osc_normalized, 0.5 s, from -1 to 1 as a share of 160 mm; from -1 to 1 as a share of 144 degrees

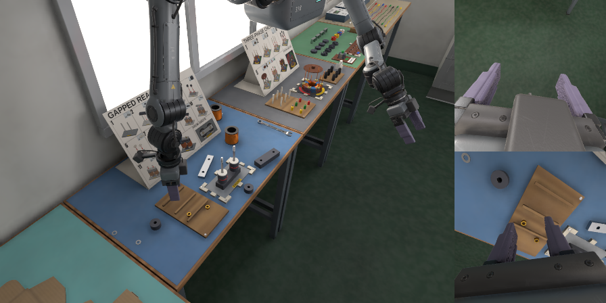R 112 -687 109, 0 0 -100, -75 67 0, 46. L 563 0 175, 71 0 -71, 0 -100 0, 94. Base. Camera 647 -1016 799, -52 54 -66, 73 68 -1

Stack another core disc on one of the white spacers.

[-0.066, -0.478, -0.226, 0.000, 0.000, 0.030, 0.02, 0.000, 0.000, 0.000, 0.000, 0.000, 0.000, -1.00, 0.000, 0.000, 0.000]
